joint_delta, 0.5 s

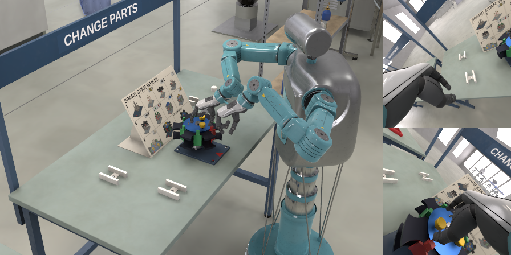R joints 91 23 -99 115 36 -88 100, 487 -47 170, 17 -1 -99, 98 -5 17, 43, tips 15 7 124, 15 86 126, 6 43 74. L joints 114 76 -81 132 82 -87 56, 402 299 347, 0 0 -100, -100 0 0, 6, tips 15 -32 124, 16 -62 125, 6 -44 74. Torso joints 371. Base. Camera 541 1841 1348, -1 -84 -54, -100 0 1

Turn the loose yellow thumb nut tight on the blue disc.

R498482503432489563449490t500500500i500500500m500500500 L500498499499499500500501t500500500i500500500m500500499 B500500500
